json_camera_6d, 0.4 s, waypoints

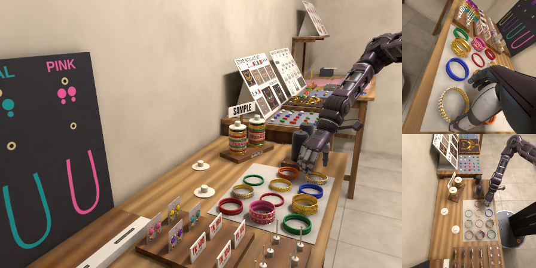R 363 104 915, 4 95 32, -82 22 -54, 73, tips 13 -3 105, 18 83 105, 3 82 105, -10 83 102, -24 83 89. Base. Camera 454, -4 -95 -32
{"arm": {"position": [0.363, 0.104, 0.915], "rotation": [0.577, 0.242, -0.780, -0.816, 0.219, -0.536], "gripper": 0.073, "thumb": [0.013, -0.003, 0.105], "index": [0.018, 0.083, 0.105], "middle": [0.003, 0.082, 0.105], "ring": [-0.010, 0.083, 0.102], "little": [-0.024, 0.083, 0.089]}, "base": [0.000, 0.000, 0.000]}

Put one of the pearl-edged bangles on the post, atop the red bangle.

{"arm": {"position": [0.365, 0.132, 0.926], "rotation": [0.573, 0.245, -0.782, -0.819, 0.215, -0.532], "gripper": 0.072, "thumb": [0.013, -0.002, 0.105], "index": [0.018, 0.083, 0.105], "middle": [0.003, 0.082, 0.105], "ring": [-0.010, 0.083, 0.102], "little": [-0.024, 0.083, 0.089]}, "base": [0.000, 0.000, 0.000]}
